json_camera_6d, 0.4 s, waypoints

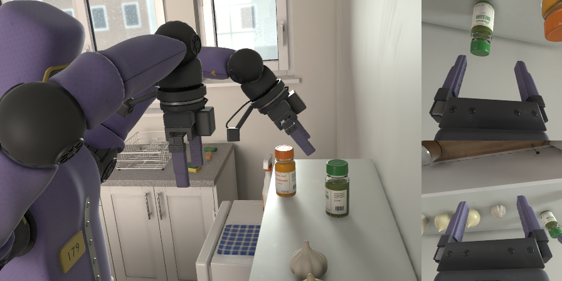R -30 41 616, 9 95 31, 22 -32 92, 68. L 176 1 777, 64 75 18, 11 -32 94, 68. Camera 1809, -9 -95 -31
{"right": {"position": [-0.030, 0.041, 0.616], "rotation": [-0.971, 0.015, 0.239, 0.222, -0.320, 0.921], "gripper": 0.068}, "left": {"position": [0.176, 0.001, 0.777], "rotation": [-0.761, 0.584, 0.283, 0.107, -0.317, 0.942], "gripper": 0.068}}

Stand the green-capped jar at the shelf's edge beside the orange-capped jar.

{"right": {"position": [-0.033, 0.040, 0.617], "rotation": [-0.971, 0.016, 0.239, 0.221, -0.320, 0.921], "gripper": 0.068}, "left": {"position": [0.197, 0.010, 0.758], "rotation": [-0.740, 0.561, 0.371, 0.220, -0.319, 0.922], "gripper": 0.068}}
